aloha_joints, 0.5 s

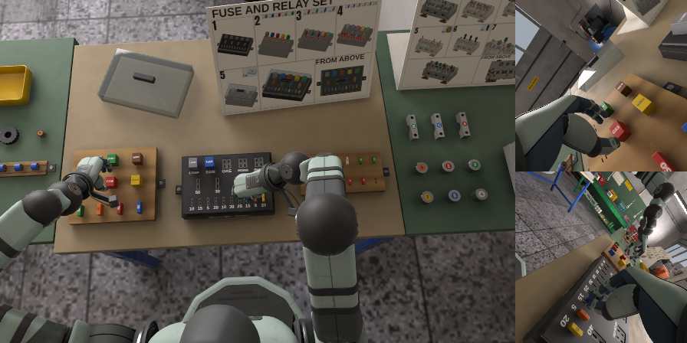R joints 145 -9 -8 115 -58 -19 -66, 406 -46 929, -1 8 -100, -1 100 8, 1, tips 13 30 104, 20 43 106, 5 45 105, -9 36 46. L joints 148 63 37 124 56 10 -36, 470 305 932, -1 -1 -100, -100 -1 1, 34, tips 13 -16 105, 20 -62 105, 5 -62 105, -8 -34 55. Torso joints 660. Base. Camera 159 -68 1897, 31 -1 -95, -4 -100 -1
[2.578, 1.098, 0.648, 2.165, 0.980, 0.175, -0.626, 0.42, 0.013, -0.016, 0.105, 0.020, -0.062, 0.105, 0.005, -0.062, 0.105, -0.008, -0.034, 0.055, 2.535, -0.154, -0.133, 2.014, -1.006, -0.332, -1.146, 0.01, 0.013, 0.030, 0.104, 0.020, 0.043, 0.106, 0.005, 0.045, 0.105, -0.009, 0.036, 0.046, 0.660, 0.000, 0.000, 0.000]

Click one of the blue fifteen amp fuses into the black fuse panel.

[2.575, 1.090, 0.650, 2.168, 0.979, 0.176, -0.616, 0.42, 0.013, -0.016, 0.105, 0.020, -0.062, 0.105, 0.005, -0.062, 0.105, -0.008, -0.034, 0.055, 2.533, -0.151, -0.139, 2.015, -1.007, -0.334, -1.152, 0.00, 0.014, 0.041, 0.101, 0.019, 0.040, 0.104, 0.004, 0.040, 0.103, -0.009, 0.036, 0.047, 0.660, 0.000, 0.000, 0.000]
